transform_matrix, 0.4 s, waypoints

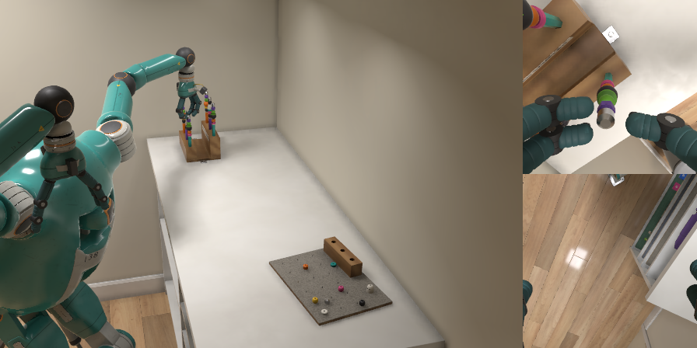R 278 -284 1166, -1 0 -100, 47 88 0, 126, tips 0 -75 146, 12 74 147, -12 74 147. L 67 795 976, 0 0 -100, -17 -98 0, 23, tips 0 20 129, 12 -20 131, -12 -20 131. Base. Camera 971 -1208 1772, -26 86 -43, 96 29 0
right matrix: -0.882 0.471 -0.007 0.278 0.471 0.882 0.000 -0.284 0.006 -0.003 -1.000 1.166; gripper: 0.126; thumb: 0.000 -0.075 0.146; index: 0.012 0.074 0.147; middle: -0.012 0.074 0.147
left matrix: 0.985 -0.174 0.003 0.067 -0.174 -0.985 -0.004 0.795 0.003 0.003 -1.000 0.976; gripper: 0.023; thumb: 0.000 0.020 0.129; index: 0.012 -0.020 0.131; middle: -0.012 -0.020 0.131
base: 0.000 0.000 0.000

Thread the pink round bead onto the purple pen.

right matrix: -0.882 0.471 -0.007 0.278 0.471 0.882 0.001 -0.284 0.006 -0.003 -1.000 1.166
left matrix: 1.000 0.009 0.005 0.119 0.009 -1.000 -0.003 0.761 0.005 0.003 -1.000 1.009; gripper: 0.018; thumb: 0.000 0.018 0.129; index: 0.012 -0.017 0.131; middle: -0.012 -0.017 0.131
